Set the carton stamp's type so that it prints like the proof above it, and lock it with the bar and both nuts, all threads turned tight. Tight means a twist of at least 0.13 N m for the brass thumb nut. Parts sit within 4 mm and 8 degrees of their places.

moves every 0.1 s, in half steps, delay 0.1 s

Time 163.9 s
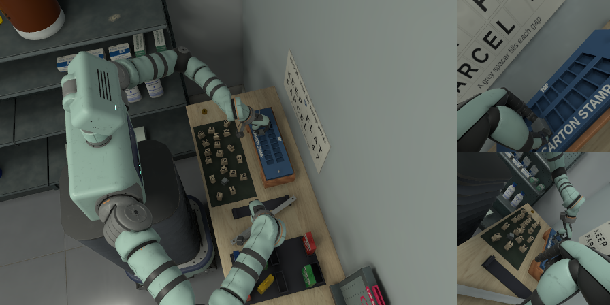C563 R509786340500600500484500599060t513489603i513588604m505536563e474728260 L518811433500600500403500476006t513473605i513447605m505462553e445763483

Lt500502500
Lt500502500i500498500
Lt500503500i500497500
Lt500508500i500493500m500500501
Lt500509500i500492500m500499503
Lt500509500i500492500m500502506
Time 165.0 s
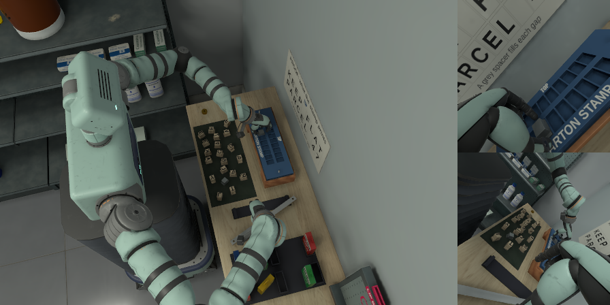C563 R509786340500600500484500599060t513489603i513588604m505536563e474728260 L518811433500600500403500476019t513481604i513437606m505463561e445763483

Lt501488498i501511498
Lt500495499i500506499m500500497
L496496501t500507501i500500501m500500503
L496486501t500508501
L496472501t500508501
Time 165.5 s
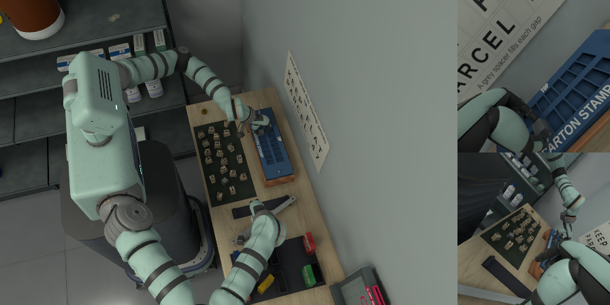C563 R510786340500600500484500599060t513489603i513588604m505536563e474728260 L518810433500600500403500476015t513479604i513440606m506464561e445762483

L494462500500504500500t500503501
L490466500500516500500
L486476499500530500500t500499500
L478488499500548500500
L469496499500564502500
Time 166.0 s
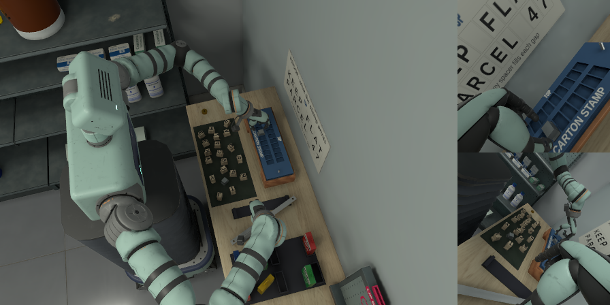C563 R509786340500600500484500599060t513489603i513588604m505536563e474728260 L515803432500600501400500498017t513482605i513440606m506463562e442758488

L471498499498558501500
L485498500498530500500
L496498501
hold
L496496499500506500500
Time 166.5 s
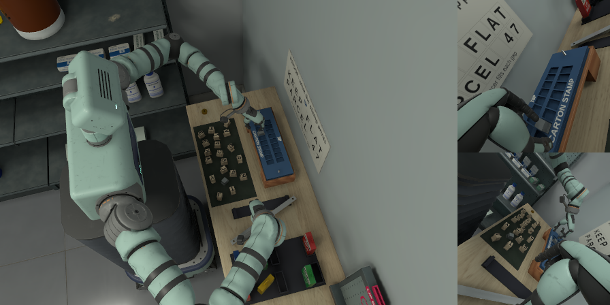C563 R509786341500600500484500599060t513489603i513588604m505536563e474728260 L512803432500600500403500525017t513481604i513440606m506463562e438755492

L484496498500528500500
L474496498500550500500
L468498498500566500500
L466498498500576502500
L466496498500578502500
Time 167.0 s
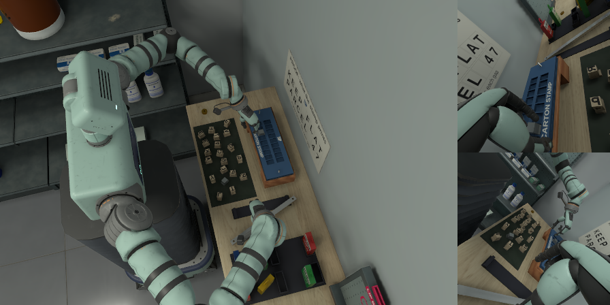C563 R509786341500600500484500599060t513489603i513588604m505536563e474728260 L506803432500600501426499567017t513481604i513440606m506463562e435750496

L464496495498578500500e500500500
L464496495498580500500e506510493
L464498495500580502500
L464498495500580502500
L464496495500580502500
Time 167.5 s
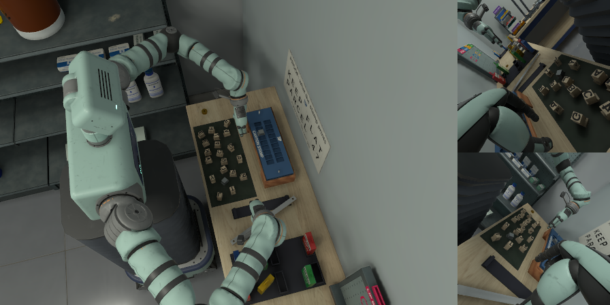C563 R509786341500600500484500599060t513489603i513588604m505536563e474728260 L496803431500600500491500600017t513481604i513440606m506463562e437751494

L462496495500580502500
L462498495500580500500
L464498497500580500500
L464500497502580500500
L464510497502578500500
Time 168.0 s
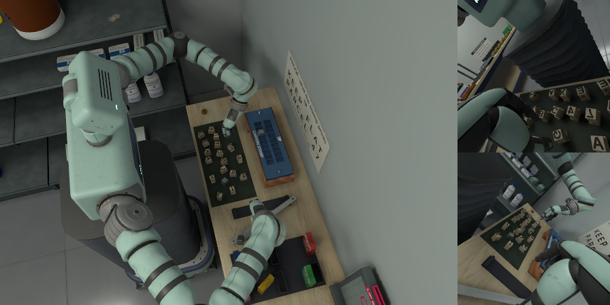C563 R509786341500600500484500599060t513489603i513588604m505536563e474728260 L487803429501600499561500579017t513481604i513440606m506463562e445751488

L462522497502578500500
L464536497502580500500
L466544496502576500500
L470542497502566500500
L474534498500554500500
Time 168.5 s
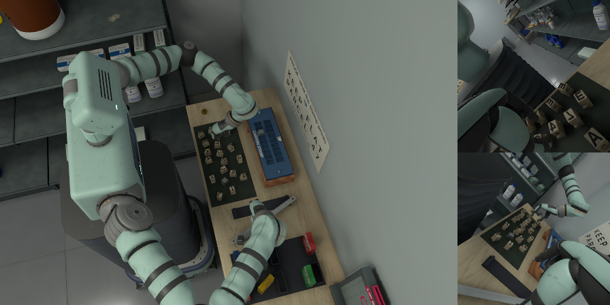C563 R510786340500600500484500599060t513489603i513588604m505536563e474728260 L478814428500600500598500520017t513481604i513440606m506463562e452755480

L482520500500538500500
L488508499500522500500
L494502500
hold
hold
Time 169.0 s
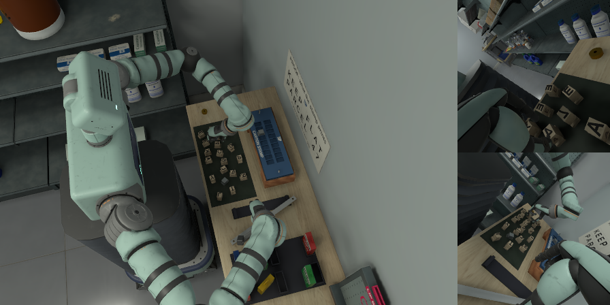C563 R509786340500600500484500599060t513489603i513588604m505536563e474728260 L476817428500600500600500500017t513481604i513440606m506463562e453757477

hold
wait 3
L497496503
hold
L500498502
hold
